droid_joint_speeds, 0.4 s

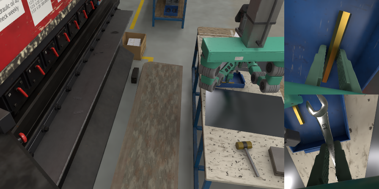R joints 1 0 60 48 126 140 41, 528 -242 930, 0 0 -100, 100 -9 0, 12. L joints -39 15 45 28 146 107 90, 450 -125 802, 0 0 -100, -100 9 0, 23. Torso joints 314. Base. Camera -1359 739 2247, 76 -2 -65, -3 -100 0

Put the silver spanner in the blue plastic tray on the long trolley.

[0.00, 0.01, -0.01, -0.01, 0.00, 0.00, 0.00, 1.00, 0.00, -0.04, 0.11, 0.03, -0.07, 0.14, -0.07, 0.67, 0.000, 0.000, 0.000, 0.000]
